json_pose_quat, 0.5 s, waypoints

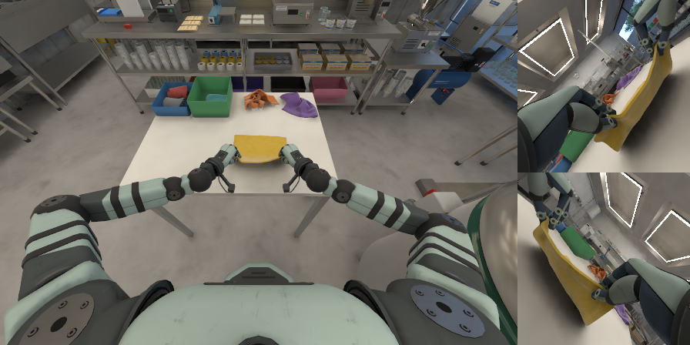R 548 -86 895, 54 26 -80, 73 33 60, 0, tips 11 31 105, 14 43 106, 2 40 106, -10 38 103. L 546 83 896, 53 -26 -81, -73 34 -59, 0, tips 12 -29 106, 21 -41 105, 3 -42 106, -11 -39 103. Base. Head 0 56. Camera 125 0 1412, 56 0 -83, 0 -100 0
{"right": {"position": [0.548, -0.086, 0.895], "rotation": [0.164, 0.514, 0.798, 0.268], "gripper": 0.000, "thumb": [0.011, 0.031, 0.105], "index": [0.014, 0.043, 0.106], "middle": [0.002, 0.040, 0.106], "ring": [-0.010, 0.038, 0.103]}, "left": {"position": [0.546, 0.083, 0.896], "rotation": [0.164, -0.507, 0.804, -0.265], "gripper": 0.000, "thumb": [0.012, -0.029, 0.106], "index": [0.021, -0.041, 0.105], "middle": [0.003, -0.042, 0.106], "ring": [-0.011, -0.039, 0.103]}, "base": [0.000, 0.000, 0.000], "head": [0.000, 0.978]}

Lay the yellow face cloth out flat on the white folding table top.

{"right": {"position": [0.483, -0.088, 0.843], "rotation": [0.171, 0.506, 0.798, 0.278], "thumb": [0.015, 0.052, 0.097], "index": [0.017, 0.030, 0.100], "middle": [0.004, 0.033, 0.103], "ring": [-0.010, 0.039, 0.102]}, "left": {"position": [0.481, 0.084, 0.844], "rotation": [0.167, -0.499, 0.803, -0.279], "thumb": [0.015, -0.052, 0.097], "index": [0.016, -0.028, 0.100], "middle": [0.004, -0.035, 0.102]}}
